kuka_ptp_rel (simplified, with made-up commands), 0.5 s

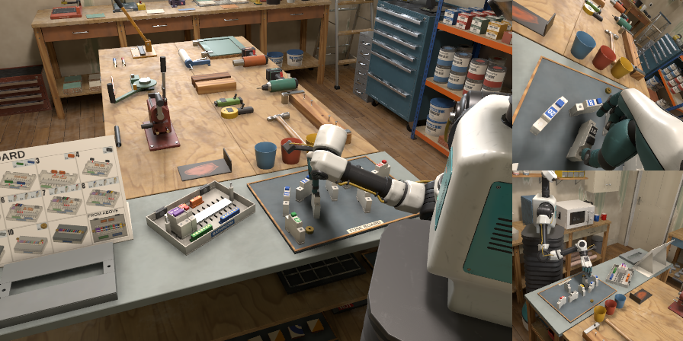R joints -2 27 116 -8 -100 70, 370 -429 115, 1 0 -100, 39 -92 0, 37, tips 15 11 124, 15 82 125, 7 43 74, -10 40 66, -21 39 60. Torso joints 454. Base. Camera 136 598 812, 32 -79 -53, -93 -37 -1

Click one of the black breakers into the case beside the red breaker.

PTP_REL {A1 -1.93, A2 2.00, A3 1.12, A4 1.24, A5 -0.28, A6 2.45}
